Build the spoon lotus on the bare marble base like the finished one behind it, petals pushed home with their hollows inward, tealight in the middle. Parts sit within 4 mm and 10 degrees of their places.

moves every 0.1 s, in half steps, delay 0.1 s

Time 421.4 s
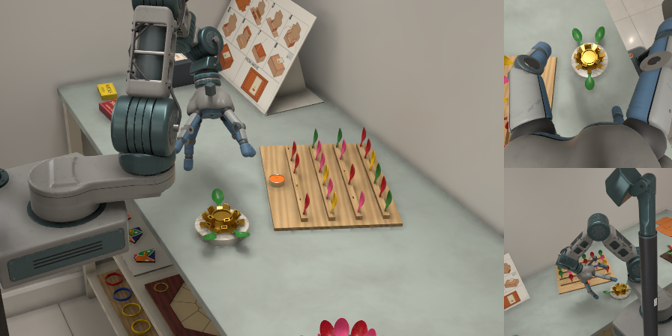C532 R485737647513578439425548546149t500416658i624500638m500584658r376500639e458640636

R507434448548502502500t500511500m500489500
R513474406563504504500t500510500m500489500
R514520383571504508500t500510500m500489500
R510552382568504510500t500511500m500489500
R506562404558504509500t500511500m500489500
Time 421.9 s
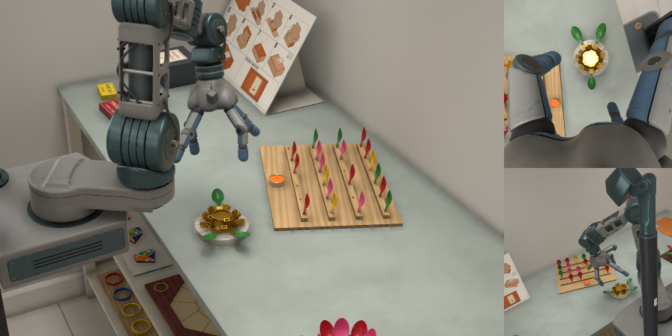C532 R487732629509598483425518564119t500432658i624500638m500569658r376500638e453629581

R502562444538504505500t500511500m500489500
R501552477518502501500t500511500m500489500e503504484
R499530496t500510500m500489500
R499510498502500501500t500505499m500495499
Rt500503499m500495499
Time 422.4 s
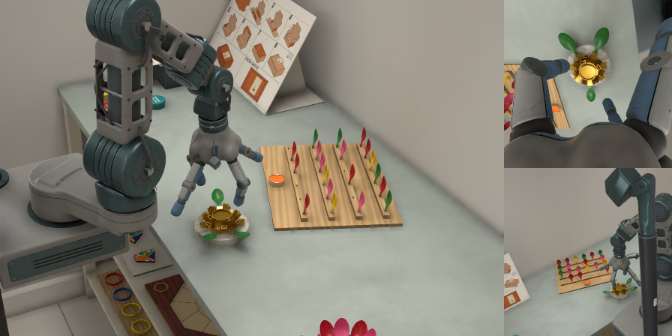C532 R488744619506600506426501567086t500448658i624500638m500553658r376500638e451629573

R502500501t500503499m500496499
R501500498t500501500m500498500
R500512500t500503500m500495500
R499530502t500499500m500499500
R499544502e525510528
